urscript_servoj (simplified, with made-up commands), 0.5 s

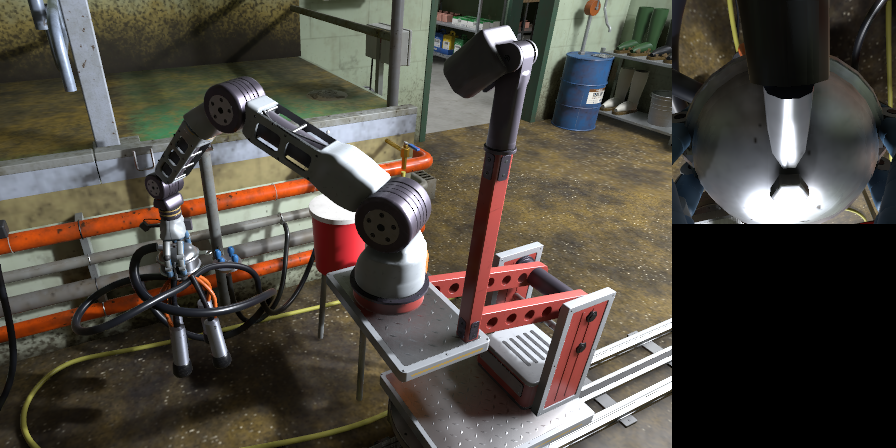R joints 54 61 78 1 43 53, 703 -536 650, 0 3 -100, -31 -95 -3, 102, tips 20 -59 147, 18 59 147, -18 57 147, -18 -55 147. Torso joints 302. Base. Camera 793 745 1462, -37 -79 -50, -91 42 0
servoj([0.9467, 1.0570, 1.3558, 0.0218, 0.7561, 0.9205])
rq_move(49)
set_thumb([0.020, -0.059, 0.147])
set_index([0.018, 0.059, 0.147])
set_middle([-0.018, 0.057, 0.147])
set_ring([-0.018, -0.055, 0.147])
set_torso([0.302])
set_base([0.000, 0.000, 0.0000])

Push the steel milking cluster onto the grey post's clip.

servoj([0.9860, 0.8841, 1.3863, -0.0033, 0.8754, 0.3102])
rq_move(80)
set_thumb([0.018, -0.021, 0.145])
set_index([0.018, 0.005, 0.143])
set_middle([-0.018, 0.005, 0.142])
set_ring([-0.018, 0.001, 0.135])
